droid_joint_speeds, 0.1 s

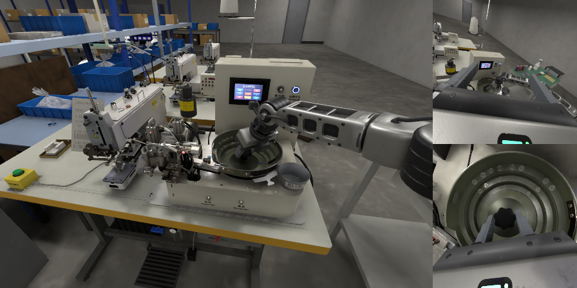R joints 90 7 -101 51 -88 53 10, 647 1 889, 38 28 -88, 59 -81 0, 44. L joints 74 53 7 134 -93 89 40, 331 208 1326, 81 -58 -7, -57 -81 10, 110. Torso joints 370. Camera 128 14 1262, 82 13 -56, 16 -99 0

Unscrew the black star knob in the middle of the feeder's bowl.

[-0.23, -0.21, 0.55, -0.91, 0.66, 0.50, -2.43, 0.69, 0.01, 0.00, -0.01, 0.00, 0.00, 0.00, 0.00, 0.00, 0.000]
